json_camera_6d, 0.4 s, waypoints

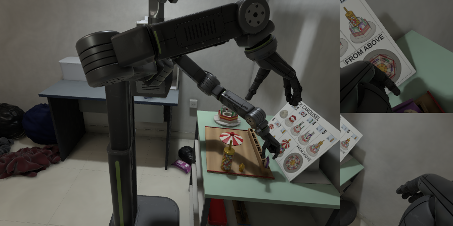R 241 -37 533, -5 89 46, 100 6 -1, 81, tips 13 -10 103, 18 89 104, 3 90 105, -11 90 102, -24 88 86. L 461 202 1028, -11 96 27, -99 -13 6, 18, tips 13 -18 105, 13 -61 106, 6 -37 62, -8 -33 55, -18 -33 50. Base. Camera 720, 5 -89 -45
{"right": {"position": [0.241, -0.037, 0.533], "rotation": [0.039, -0.455, 0.890, 0.998, 0.060, -0.013], "gripper": 0.081, "thumb": [0.013, -0.010, 0.103], "index": [0.018, 0.089, 0.104], "middle": [0.003, 0.090, 0.105], "ring": [-0.011, 0.090, 0.102], "little": [-0.024, 0.088, 0.086]}, "left": {"position": [0.461, 0.202, 1.028], "rotation": [-0.097, 0.256, -0.962, -0.989, -0.134, 0.064], "gripper": 0.018, "thumb": [0.013, -0.018, 0.105], "index": [0.013, -0.061, 0.106], "middle": [0.006, -0.037, 0.062], "ring": [-0.008, -0.033, 0.055], "little": [-0.018, -0.033, 0.050]}, "base": [0.000, 0.000, 0.000]}

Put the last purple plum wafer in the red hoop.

{"right": {"position": [0.241, -0.036, 0.533], "rotation": [0.039, -0.455, 0.890, 0.998, 0.060, -0.013], "gripper": 0.081, "thumb": [0.013, -0.010, 0.103], "index": [0.018, 0.089, 0.104], "middle": [0.003, 0.090, 0.105], "ring": [-0.011, 0.090, 0.102], "little": [-0.024, 0.088, 0.086]}, "left": {"position": [0.461, 0.218, 1.037], "rotation": [-0.094, 0.253, -0.963, -0.988, -0.143, 0.059], "gripper": 0.007, "thumb": [0.013, -0.026, 0.105], "index": [0.013, -0.052, 0.106], "middle": [0.006, -0.037, 0.062], "ring": [-0.008, -0.033, 0.055], "little": [-0.018, -0.033, 0.049]}, "base": [0.000, 0.000, 0.000]}
